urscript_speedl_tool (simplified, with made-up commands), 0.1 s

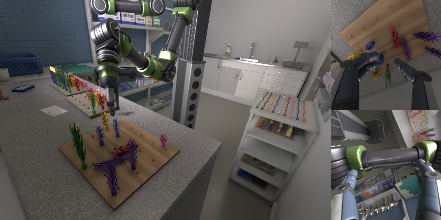R -243 -226 1254, 0 100 0, -91 0 -42, 126, tips 0 -75 146, 12 74 147, -12 74 147. L -165 240 472, 0 100 0, 25 0 -97, 33, tips 0 26 145, 12 -25 147, -12 -24 146. Base. Camera 1324, 3 45 89, 100 -6 0

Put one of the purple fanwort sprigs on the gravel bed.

right: speedl(in_tool([0.000, 0.000, 0.000, 0.00, 0.00, 0.00]), a=5)
right: rq_move(0)
right: set_thumb([0.000, 0.000, 0.000])
right: set_index([0.000, 0.000, 0.000])
right: set_middle([0.000, 0.000, 0.000])
left: speedl(in_tool([0.088, 0.197, 0.001, 0.04, 0.01, -0.03]), a=5)
left: rq_move(187)
left: set_thumb([0.000, 0.000, 0.000])
left: set_index([0.000, 0.000, 0.000])
left: set_middle([0.000, 0.000, 0.000])
set_base([0.000, 0.000, 0.00])
